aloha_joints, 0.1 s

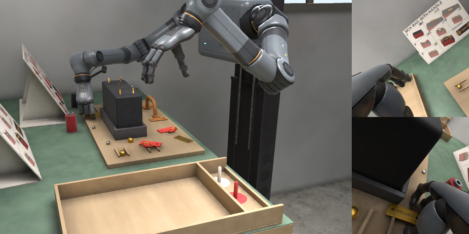R joints 34 41 -31 84 70 -77 -33, 597 -222 20, -17 -14 -98, 46 86 -20, 22, tips 17 20 108, 27 75 108, 6 44 74, -13 40 66. L joints 35 45 0 106 47 -97 14, 616 328 290, 0 0 -100, -99 17 0, 96, tips 17 13 122, 29 -106 123, 6 -107 125, -18 -107 121. Torso joints 694. Base. Camera 1210 1170 519, -57 -76 -32, -80 60 1
[0.611, 0.778, 0.000, 1.853, 0.828, -1.698, 0.239, 1.00, 0.017, 0.013, 0.122, 0.029, -0.106, 0.123, 0.006, -0.107, 0.125, -0.018, -0.107, 0.121, 0.601, 0.719, -0.536, 1.464, 1.213, -1.341, -0.573, 0.23, 0.017, 0.020, 0.108, 0.027, 0.075, 0.108, 0.006, 0.044, 0.074, -0.013, 0.040, 0.066, 0.694, 0.000, 0.000, 0.000]

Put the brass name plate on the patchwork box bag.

[0.611, 0.778, 0.000, 1.852, 0.828, -1.697, 0.239, 1.00, 0.017, 0.013, 0.122, 0.029, -0.106, 0.123, 0.006, -0.107, 0.125, -0.018, -0.107, 0.121, 0.602, 0.719, -0.536, 1.463, 1.213, -1.341, -0.573, 0.27, 0.017, 0.018, 0.108, 0.027, 0.076, 0.108, 0.006, 0.044, 0.074, -0.013, 0.040, 0.067, 0.694, 0.000, 0.000, 0.000]
